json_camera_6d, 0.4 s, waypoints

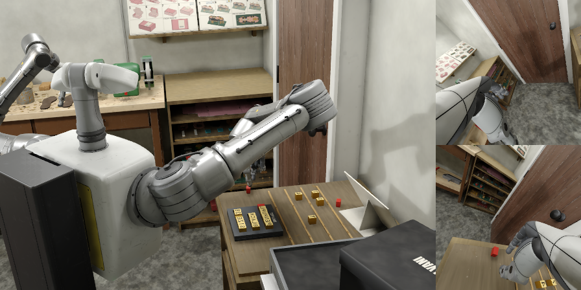R 114 118 1611, 6 92 38, 36 -37 86, 15, tips 15 28 134, 16 73 135, 7 47 77, -11 44 71. L -503 -163 1688, 5 92 39, -64 33 -70, 104, tips 9 10 133, 25 -112 135, 6 -113 135, -11 -113 131. Camera 823, -5 -92 -39
{"right": {"position": [0.114, 0.118, 1.611], "rotation": [-0.933, -0.087, 0.350, 0.356, -0.371, 0.857], "gripper": 0.015, "thumb": [0.015, 0.028, 0.134], "index": [0.016, 0.073, 0.135], "middle": [0.007, 0.047, 0.077], "ring": [-0.011, 0.044, 0.071]}, "left": {"position": [-0.503, -0.163, 1.688], "rotation": [0.769, 0.213, -0.603, -0.638, 0.329, -0.696], "gripper": 0.104, "thumb": [0.009, 0.010, 0.133], "index": [0.025, -0.112, 0.135], "middle": [0.006, -0.113, 0.135], "ring": [-0.011, -0.113, 0.131]}}

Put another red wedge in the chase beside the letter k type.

{"right": {"position": [0.111, 0.117, 1.646], "rotation": [-0.995, 0.017, 0.095, 0.081, -0.396, 0.915], "gripper": 0.015, "thumb": [0.015, 0.028, 0.134], "index": [0.016, 0.072, 0.135], "middle": [0.007, 0.047, 0.081], "ring": [-0.011, 0.044, 0.071]}, "left": {"position": [-0.503, -0.163, 1.689], "rotation": [0.769, 0.213, -0.603, -0.638, 0.329, -0.697], "gripper": 0.104, "thumb": [0.009, 0.010, 0.133], "index": [0.025, -0.112, 0.135], "middle": [0.006, -0.113, 0.135], "ring": [-0.011, -0.113, 0.131]}}
